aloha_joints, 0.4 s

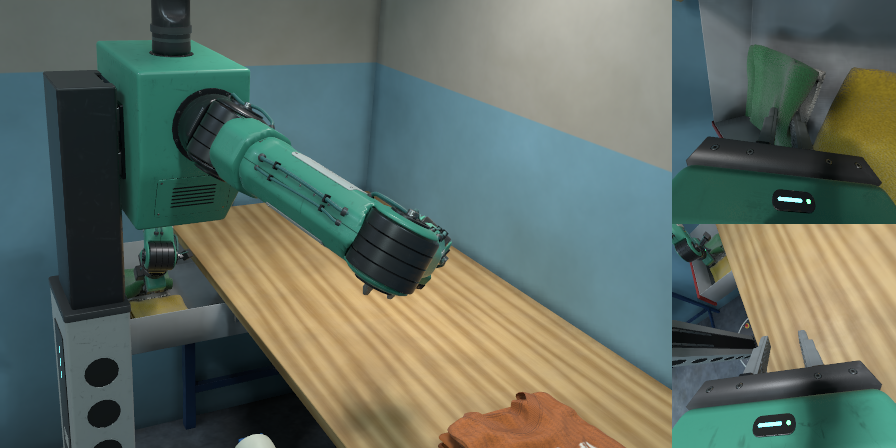R joints 59 79 -87 125 105 -46 -41, 395 -254 1006, -1 64 -77, 94 -26 -22, 42. L joints 29 59 -120 108 12 -90 99, 118 495 724, 1 72 -69, 0 -69 -72, 20. Torso joints 781. Base. Camera -367 -1408 1696, 46 81 -37, 88 -47 6
[0.509, 1.038, -2.101, 1.891, 0.207, -1.576, 1.723, 0.18, 1.032, 1.379, -1.518, 2.182, 1.829, -0.794, -0.707, 0.38, 0.781, 0.000, 0.000, 0.000]

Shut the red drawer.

[0.510, 1.041, -2.100, 1.902, 0.209, -1.583, 1.719, 0.27, 1.032, 1.379, -1.518, 2.182, 1.830, -0.794, -0.707, 0.38, 0.781, 0.000, 0.000, 0.000]
